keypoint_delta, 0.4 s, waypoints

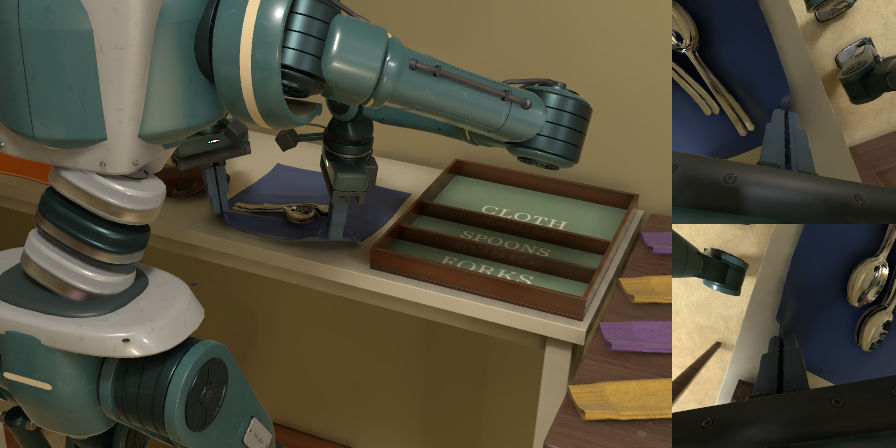R 5 687 1292, -12 99 4, -16 -6 98, 2. L -171 690 1379, 11 99 -7, -90 7 -42, 2. Base. Camera 719, 0 46 89, 100 -1 0

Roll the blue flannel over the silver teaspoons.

R520488499466495510475493519 L487491516528495477531492489 B500500500
